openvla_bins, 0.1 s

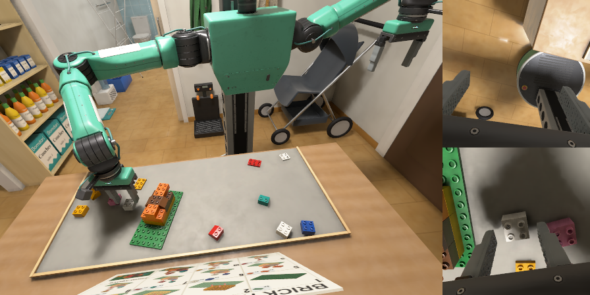R -301 163 642, 8 76 64, -100 5 6, 50. L 530 -261 637, 6 76 65, -98 16 -9, 110. Base. Camera 567, -7 -76 -65

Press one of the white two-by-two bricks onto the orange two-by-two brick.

128 130 129 128 128 128 117 128 128 128 128 128 128 255 128 128 128
